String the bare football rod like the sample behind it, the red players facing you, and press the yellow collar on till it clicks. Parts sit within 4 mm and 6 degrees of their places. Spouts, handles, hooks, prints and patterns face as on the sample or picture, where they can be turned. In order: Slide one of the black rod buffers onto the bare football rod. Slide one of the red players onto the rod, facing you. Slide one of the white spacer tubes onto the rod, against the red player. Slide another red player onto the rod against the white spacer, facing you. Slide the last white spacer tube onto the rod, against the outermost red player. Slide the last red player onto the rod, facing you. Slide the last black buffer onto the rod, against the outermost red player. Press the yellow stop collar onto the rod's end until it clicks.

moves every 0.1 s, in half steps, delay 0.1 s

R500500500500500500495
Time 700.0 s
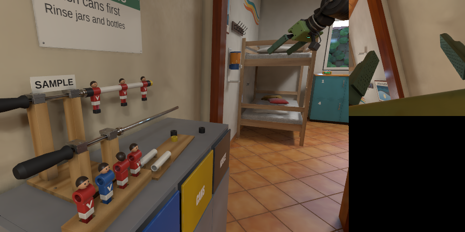C514 R613490478462554575410498456104e671351395

R492504500
R482512498500500500482
R462526497
R442542495500502500473
R424554496
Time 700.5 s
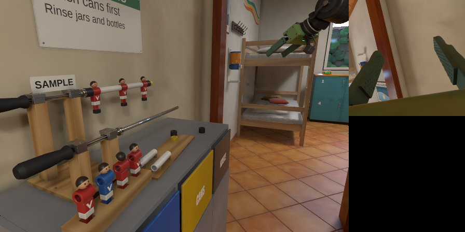C514 R607494477463554575410498457081e666353397

R416558496500500500470
R414560494500500500500
R412562492
R412562492502502498500
R414560494
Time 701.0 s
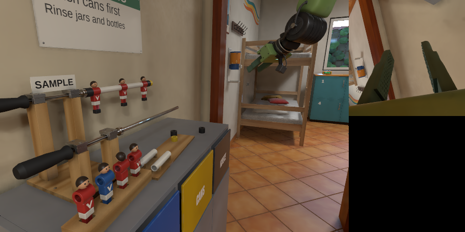C514 R583511476464554576409498458046e642367403

R414560494
R414560494
R412560492
R412560492500502500500
R414560494
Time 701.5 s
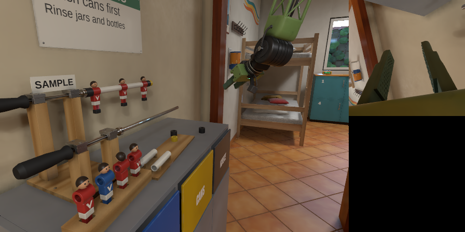C514 R558528474465554576409499459046e619384405

R414560494
R412560494
R412562494500500500500
R414562492
R414560492500500500500
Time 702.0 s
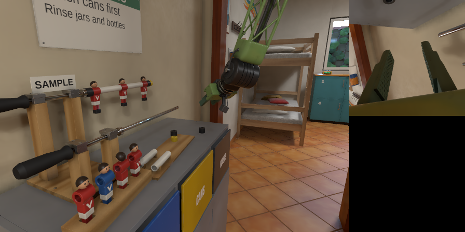C514 R534545472466555577408500460046e599402404

R418556494
R424554494500500500500
R440542495
R458528497
R480512500
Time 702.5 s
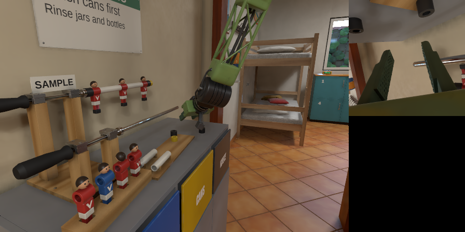C514 R514559470467555577408500460046e585421401

R494504500500500500500
hold
hold
R500500500
R492506500
R482512498
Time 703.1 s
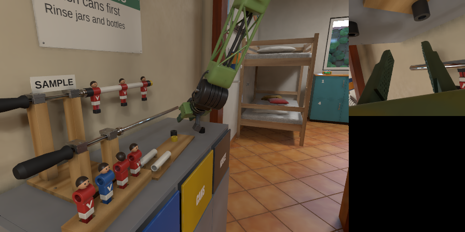C514 R512560470467555577408500460046e583423401

R466522499
R458526499
R464524499
R476516499
R488506498
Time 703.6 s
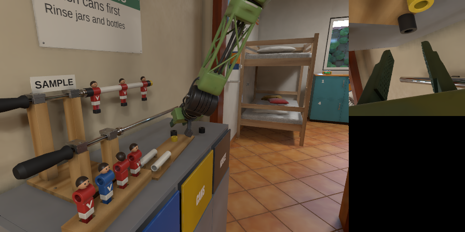C514 R504566470467555577408500460046e578431400

hold
hold
hold
R498510508
R494524516
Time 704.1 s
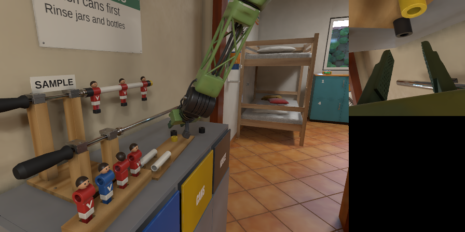C514 R502567470467555577408500460046e578432400

R491536522502502500500
R489538524
R492534520
R494524516
R496512508
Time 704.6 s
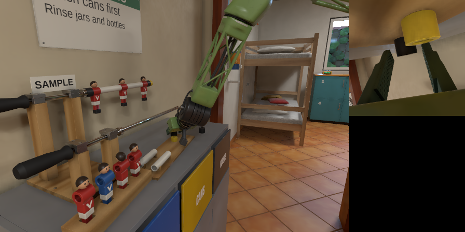C514 R500576476468554578408500461046e575441404

hold
hold
R500498500500500500471
R500500500
hold
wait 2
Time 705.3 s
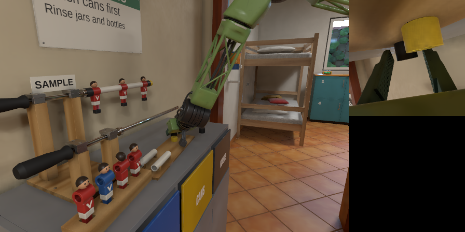C514 R500577477467554578408500461046e574443405

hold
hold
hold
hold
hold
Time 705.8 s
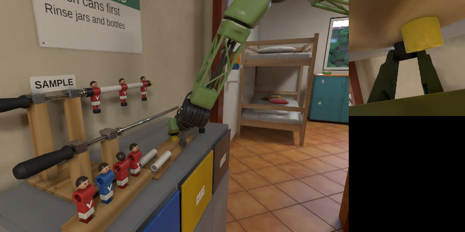C514 R500577477467554578408500461029e574443405

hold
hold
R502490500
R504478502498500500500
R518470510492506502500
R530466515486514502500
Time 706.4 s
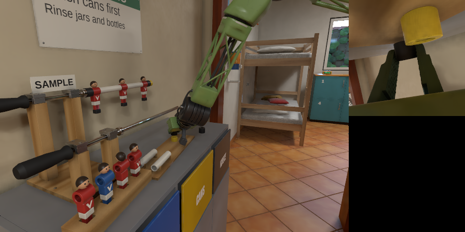C514 R500575477467554577408500461028e575441405

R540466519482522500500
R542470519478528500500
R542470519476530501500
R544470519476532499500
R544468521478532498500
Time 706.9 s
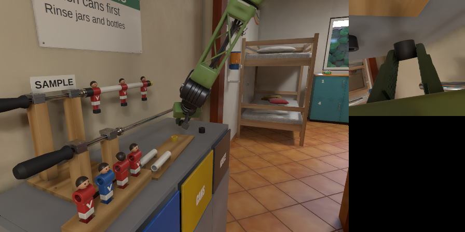C514 R511566482482567572402493482029e583429408

R542470519480532498500
R536474519482534498500
R526478519482536502500
R514488512490544518500
R504494504499554534500
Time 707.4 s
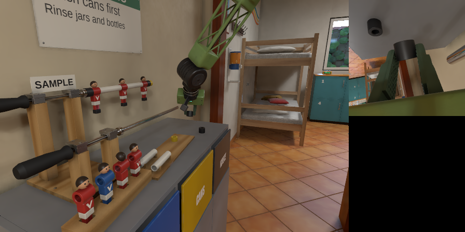C514 R521558487503580560401493515028e589423413

R498498502503560542500
R500500504505564546500
R502498504505566548500
R500498502505566548500
R500498502505566548500
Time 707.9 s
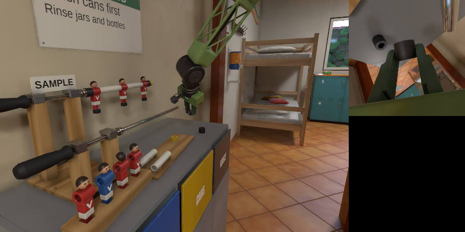C514 R522557488505581559436458564028e589423414

R500498502505564546500
R500498502503564546500
R500498504503566548500
R500498504505566548500
R500498502505566548500
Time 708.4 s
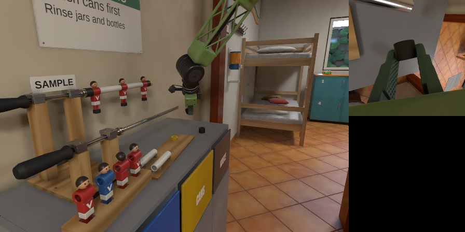C514 R522557489505581558509441581028e589423414

R498498502505566548500
R498498504505566548500
R500500504503564548500
R500500504503564548500
R498498502505566548500
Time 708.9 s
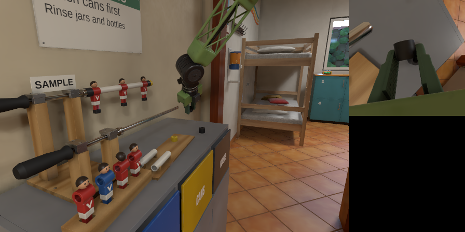C514 R521556490505581558576459550028e590423415

R498498502505566548500
R498498502505566546500
R498498504503566548500
R498498502505564548500
R500498504505558542500
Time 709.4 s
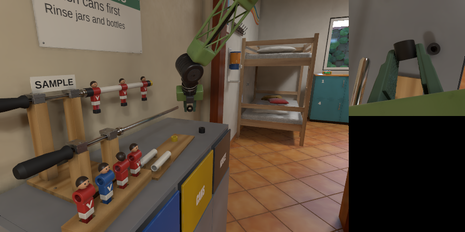C514 R521556491505581558599501490028e590423415

R496498504503548534500
R488498510500528520500
R480494518500510508500
R467494527
R455494533
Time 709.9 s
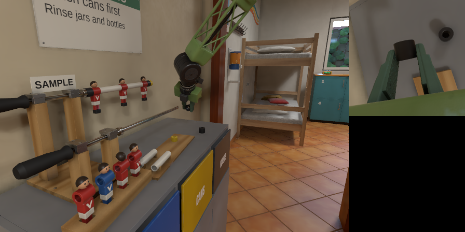C514 R519555493505581558586526456028e589424416

R461498527
R474500517
R488496508
hold
hold
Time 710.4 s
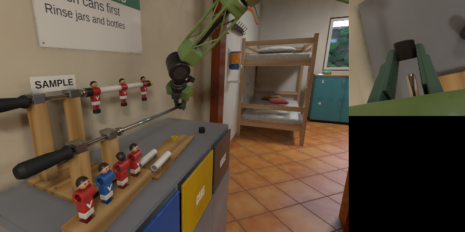C514 R510554499505581558586526456028e586431418

hold
R496502492
R490502484
R488502478
R490502478
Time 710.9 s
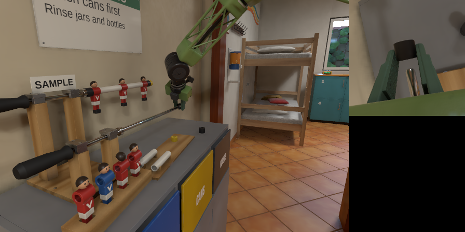C514 R509554498505581558586526456028e586431417

R490502480
R488502478
R483500468
R479500458
R483500464
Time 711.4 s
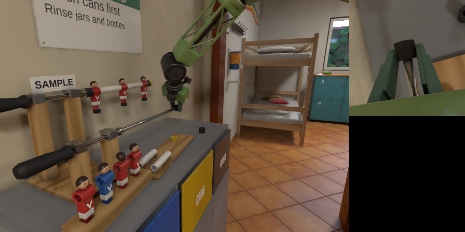C514 R505554490505581558586526456028e584432413

R490500478500500500517
R494500488
hold
hold
hold
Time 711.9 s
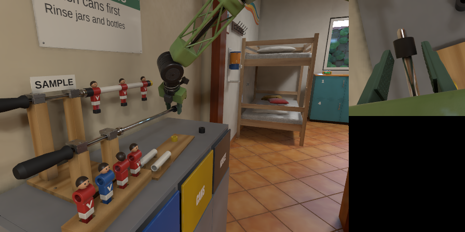C514 R503554485505581559586526456046e582432409

hold
hold
R502490496
R502476488498500500500
R499464474494500500500
R497460462490498500500
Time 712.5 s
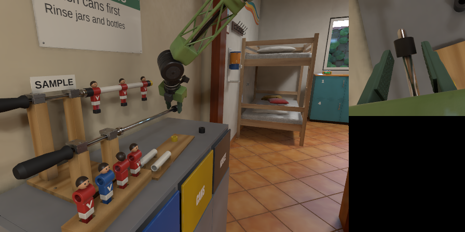C514 R503552484505581558586526456046e582429409

R489476438484496502500
R478492416478496502500
R472500403476496501500
R470502397476496503500
R470500395476494503500
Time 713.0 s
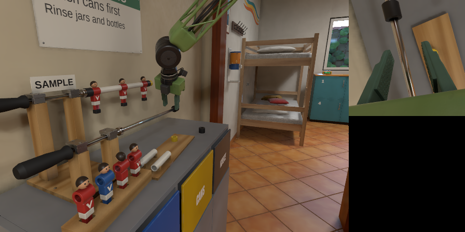C514 R499547465502590544587520455046e584422401

R470500393476494503500
R470500391478496502500
R472500391478496502500
R470498393476494503500
R470498393476494503500
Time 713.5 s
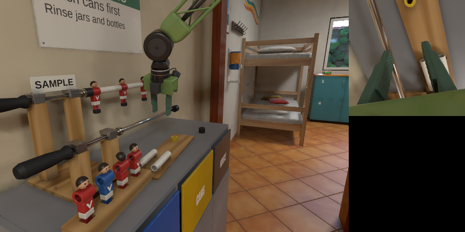C514 R491547438499596527589513456046e581419390

R470500393476496505500
R470500391476496505500
R470498393476494505500
R470498393476494505500
R470498393476494503500
